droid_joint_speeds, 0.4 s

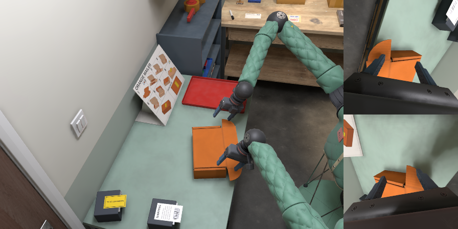R joints 129 51 -122 126 -101 66 -21, 705 -207 102, 49 1 -87, -86 -12 -49, 81. L joints 116 45 -103 124 -101 79 -11, 706 127 135, 49 1 -87, 87 -3 49, 82. Torso joints 451. Base. Camera 816 922 1320, 10 -69 -72, -99 -4 -10

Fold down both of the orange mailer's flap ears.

[-0.03, -0.02, 0.00, 0.00, -0.03, -0.01, 0.03, 0.26, -0.10, 0.09, -0.06, 0.10, -0.16, -0.05, -0.07, 0.26, 0.000, 0.000, 0.000, 0.000]
